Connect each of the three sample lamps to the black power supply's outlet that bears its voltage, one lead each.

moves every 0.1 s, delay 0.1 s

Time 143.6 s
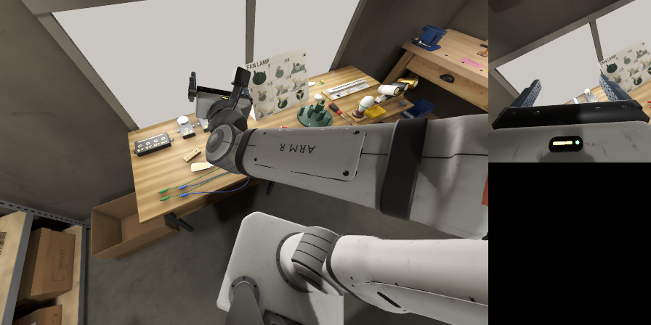C558 R484559352480507598594529517110e562512245

hold
B501500503
B502500512
B504500526
R499500500 B507500543
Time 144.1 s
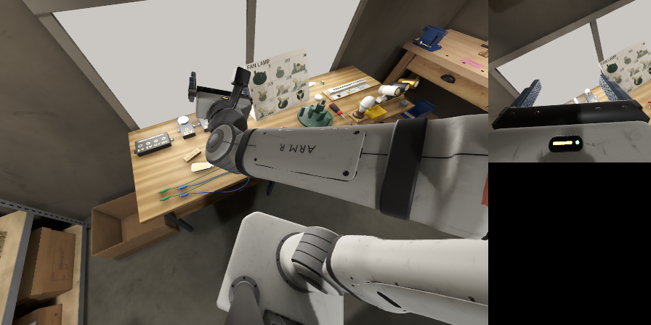C558 R484559352480507598594529517110e562512245

B509500559
R499500500 B511500575
B513500587
R499500499 B515501600
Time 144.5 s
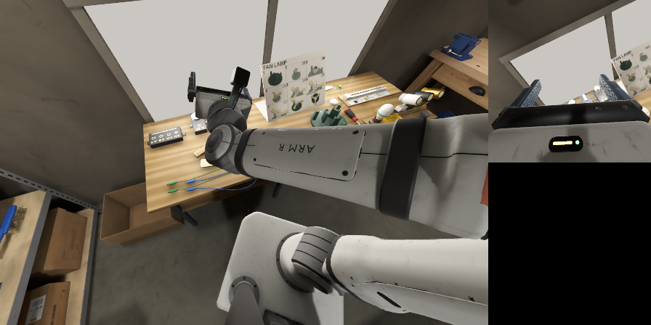C558 R484559352480507598594529517110e562512245

B515500609
R499500500500499500500 B514500615
R501498496 B516502618
B517503617
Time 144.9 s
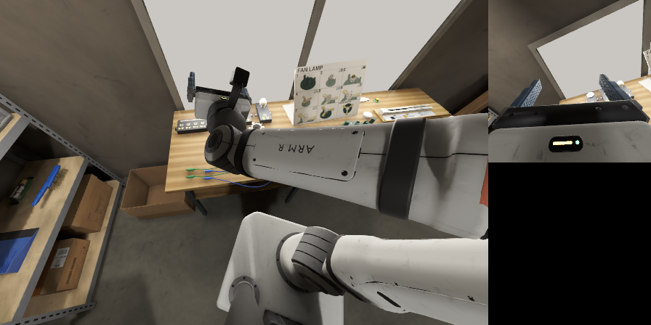C558 R483559352480507598594529517110e561512245

B515499610
B514499609
B514502601
B510499587
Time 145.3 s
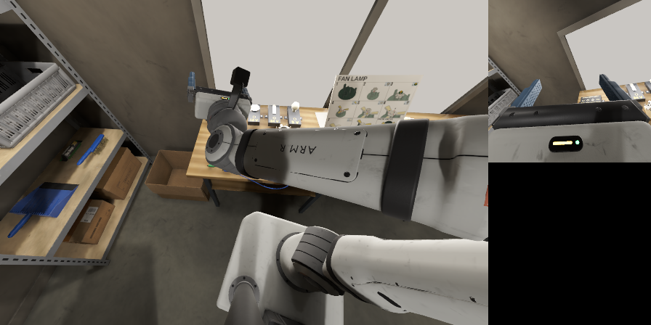C558 R483559352480507598594529518110e562512244

B507498577
R503498497 B506500561
B503499544
R502499499500501500500
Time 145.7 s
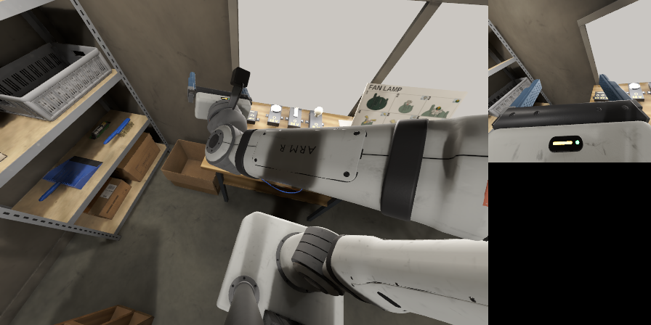C558 R484560351480508598594529517110e563512244

hold
hold
R501500501
hold
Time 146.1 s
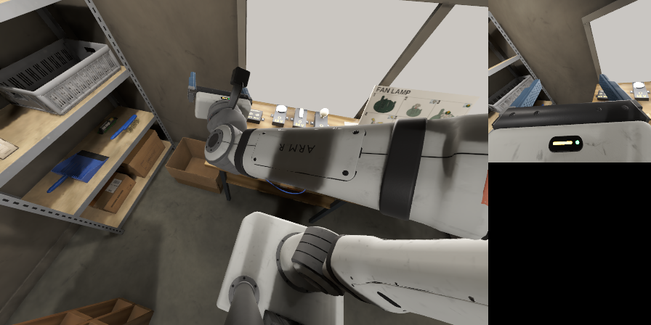C558 R484559352481508598594529516110e562512245

R500500500
hold
hold
hold
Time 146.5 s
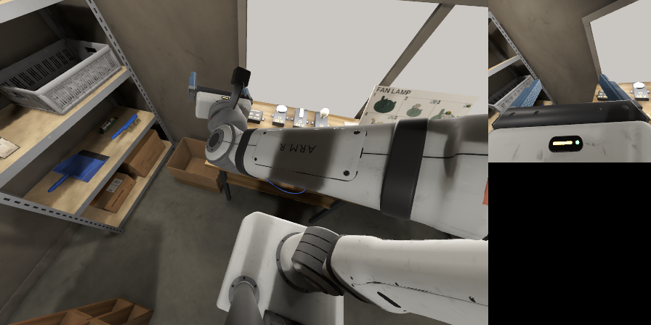C558 R484559352481508598594529516110e562512245

hold
R509502509499504502460 B500500500
R519504518497509505460
R532507530495516509460
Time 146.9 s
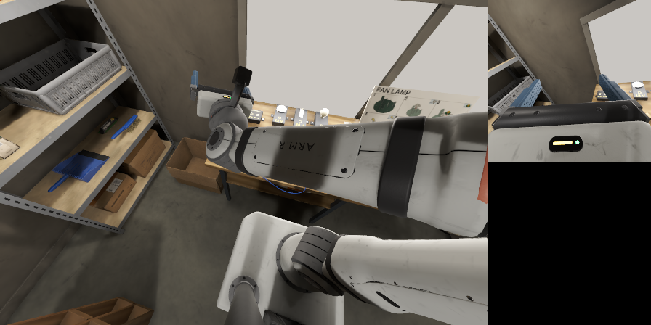C558 R486560354484508598594531513110e561512245

R544510537493522512460
R558514542493527514460
R568518543493531516460
R574520539494533518460
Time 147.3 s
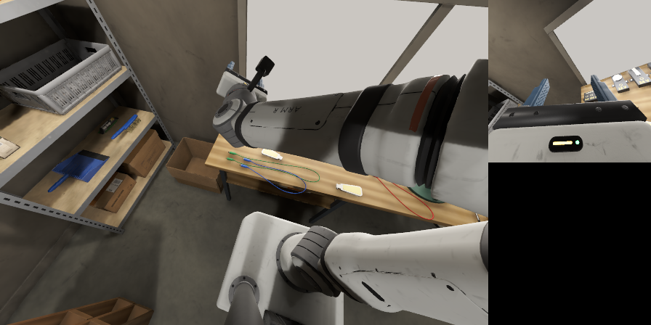C558 R505564369512517598587546481074e554511249

R576522533495533518460
R578523526496534518465
R579525520497534518500
R579526514498534518500
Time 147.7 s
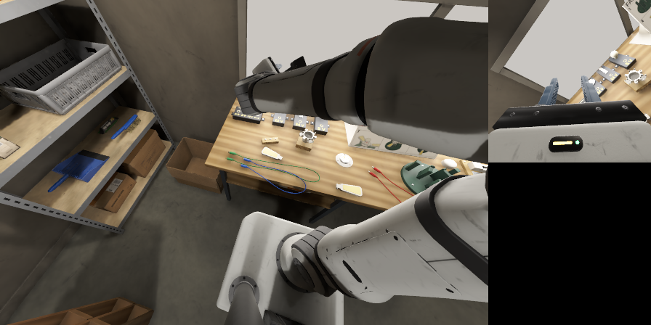C558 R536573382547531582555563445038e545511259

R578528507500534517500
R576529501501535516500
R574530496501535516500
R572531491502535516500
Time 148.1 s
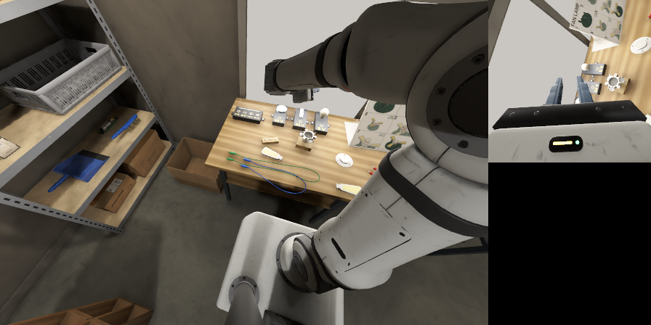C558 R567584385571545554509570430026e543512272

R570531486503535516500
R566532482504535515500
R562533479504535514500
R559534476504535514500
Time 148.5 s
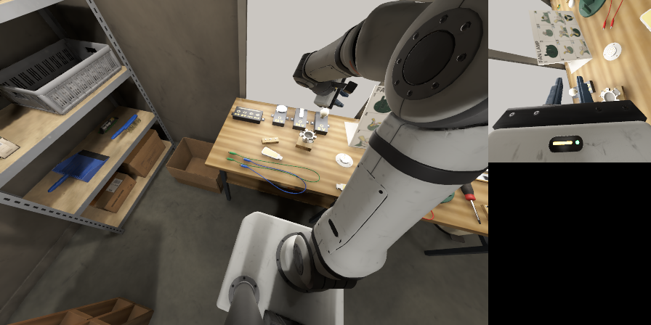C558 R594597379577560521461570440026e546515285

R555534473505535513500
R551534471505535513500
R547534470505535512500
R544534469506535512500
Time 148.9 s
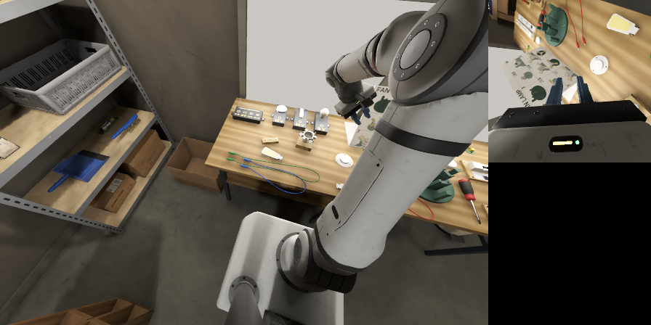C558 R617611369566574490426562473026e555519296

R540534469506535511500
R536533469506535511500
R533532470506535511500
R530532470507535511500
